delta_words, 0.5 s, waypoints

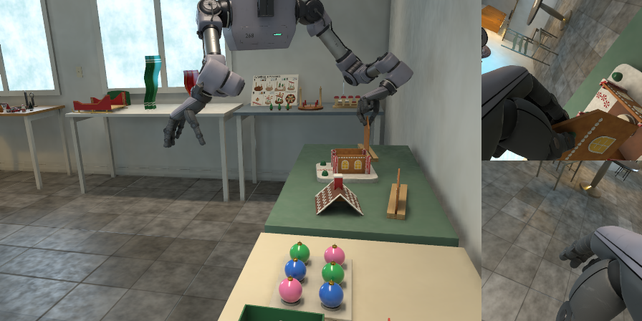R -181 259 1178, 3 99 -17, -94 9 34, 96, tips 15 -12 123, 26 105 124, 5 106 125, -16 106 122, -40 102 103. L 473 289 1533, -17 92 -36, 97 9 -24, 0, tips 15 -38 124, 21 -53 125, 5 -52 125, -12 -43 55, -28 -40 51. Base. Camera 1299, -1 26 96, 100 5 0

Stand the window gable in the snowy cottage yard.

R right 0 L left 1 down 7 tipright 1t504474488i499515494m500513493r500500500l500500500 B500500500
